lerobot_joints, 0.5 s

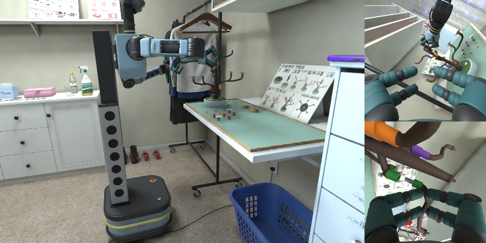R joints 88 32 -99 121 -3 -107 73, 559 -123 1139, 95 -30 -2, 14 40 91, 2, tips 19 -10 107, 19 9 106, -19 9 107, -19 -11 107. L joints -16 34 19 121 130 -59 -48, 423 199 1097, 42 -89 17, -32 -32 -89, 24, tips 18 20 109, 19 -20 109, -19 -20 109, -19 20 109. Torso joints 710. Base. Camera -69 -1425 1168, 27 92 -29, 96 -29 -3
{"right_j1.pos": 88.0, "right_j2.pos": 32.1, "right_j3.pos": -98.5, "right_j4.pos": 121.4, "right_j5.pos": -3.2, "right_j6.pos": -107.1, "right_j7.pos": 73.1, "right_grip.pos": 2, "right_thumb_x.pos": 18.5, "right_thumb_y.pos": -9.7, "right_thumb_z.pos": 107.3, "right_index_x.pos": 18.6, "right_index_y.pos": 8.9, "right_index_z.pos": 106.3, "right_middle_x.pos": -18.6, "right_middle_y.pos": 9.4, "right_middle_z.pos": 107.1, "right_ring_x.pos": -18.6, "right_ring_y.pos": -11.2, "right_ring_z.pos": 107.5, "left_j1.pos": -16.0, "left_j2.pos": 34.1, "left_j3.pos": 18.8, "left_j4.pos": 121.4, "left_j5.pos": 129.6, "left_j6.pos": -59.5, "left_j7.pos": -47.6, "left_grip.pos": 21, "left_thumb_x.pos": 18.5, "left_thumb_y.pos": 20.2, "left_thumb_z.pos": 109.1, "left_index_x.pos": 18.6, "left_index_y.pos": -19.7, "left_index_z.pos": 108.6, "left_middle_x.pos": -18.6, "left_middle_y.pos": -20.2, "left_middle_z.pos": 108.8, "left_ring_x.pos": -18.6, "left_ring_y.pos": 20.1, "left_ring_z.pos": 109.1, "t1.pos": 709.7, "forward.pos": 0.0, "left.pos": 0.0, "turn_left.pos": 0.0}

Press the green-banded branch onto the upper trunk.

{"right_j1.pos": 87.4, "right_j2.pos": 31.2, "right_j3.pos": -97.5, "right_j4.pos": 120.4, "right_j5.pos": -1.0, "right_j6.pos": -108.5, "right_j7.pos": 72.3, "right_grip.pos": 0, "right_thumb_x.pos": 18.5, "right_thumb_y.pos": 1.2, "right_thumb_z.pos": 98.3, "right_index_x.pos": 18.6, "right_index_y.pos": -7.2, "right_index_z.pos": 93.3, "right_middle_x.pos": -18.6, "right_middle_y.pos": -6.2, "right_middle_z.pos": 91.6, "right_ring_x.pos": -18.6, "right_ring_y.pos": 6.6, "right_ring_z.pos": 89.7, "left_j1.pos": -16.0, "left_j2.pos": 34.1, "left_j3.pos": 18.8, "left_j4.pos": 121.4, "left_j5.pos": 129.6, "left_j6.pos": -59.5, "left_j7.pos": -47.6, "left_grip.pos": 21, "left_thumb_x.pos": 18.5, "left_thumb_y.pos": 20.3, "left_thumb_z.pos": 109.1, "left_index_x.pos": 18.6, "left_index_y.pos": -19.9, "left_index_z.pos": 108.7, "left_middle_x.pos": -18.6, "left_middle_y.pos": -19.6, "left_middle_z.pos": 108.9, "left_ring_x.pos": -18.6, "left_ring_y.pos": 20.3, "left_ring_z.pos": 109.2, "t1.pos": 709.7, "forward.pos": 0.0, "left.pos": 0.0, "turn_left.pos": 0.0}
